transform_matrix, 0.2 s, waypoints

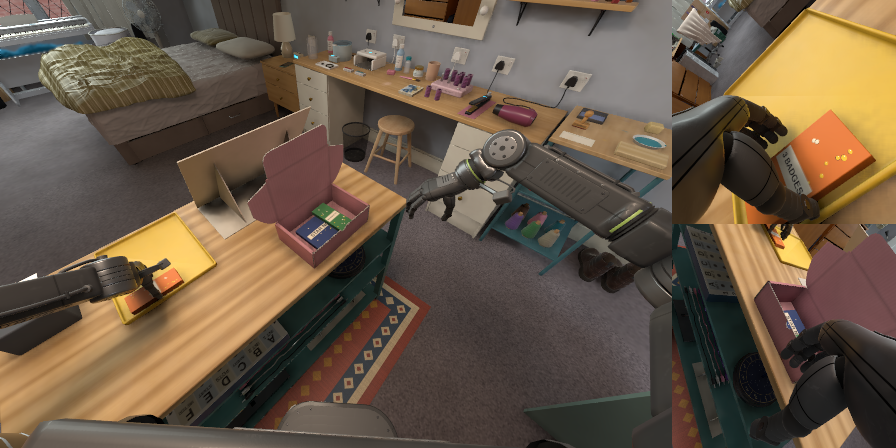R 536 -206 972, 0 0 -100, 11 99 0, 64, tips 13 1 104, 18 78 105, 4 78 105, -10 79 102, -23 79 90. L 399 486 824, 0 0 -100, -67 -75 0, 67, tips 12 2 104, 17 -78 105, 3 -78 105, -10 -78 102, -23 -77 91. Base. Camera 127 -9 1402, 65 4 -76, 5 -100 -1
right matrix: -0.994 0.106 0.002 0.536 0.106 0.994 -0.001 -0.206 -0.002 -0.001 -1.000 0.972; gripper: 0.064; thumb: 0.013 0.001 0.104; index: 0.018 0.078 0.105; middle: 0.004 0.078 0.105; ring: -0.010 0.079 0.102; little: -0.023 0.079 0.090
left matrix: 0.747 -0.665 0.003 0.399 -0.665 -0.747 -0.002 0.486 0.004 -0.001 -1.000 0.824; gripper: 0.067; thumb: 0.012 0.002 0.104; index: 0.017 -0.078 0.105; middle: 0.003 -0.078 0.105; ring: -0.010 -0.078 0.102; little: -0.023 -0.077 0.091
base: 0.000 0.000 0.000

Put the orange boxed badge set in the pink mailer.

right matrix: -0.994 0.106 0.000 0.536 0.106 0.994 -0.001 -0.205 0.000 -0.001 -1.000 0.972; gripper: 0.065; middle: 0.003 0.078 0.105
left matrix: 0.746 -0.665 0.004 0.407 -0.665 -0.746 0.001 0.495 0.003 -0.003 -1.000 0.820; gripper: 0.064; thumb: 0.013 -0.001 0.105; middle: 0.003 -0.079 0.105; ring: -0.010 -0.079 0.102; little: -0.023 -0.079 0.090
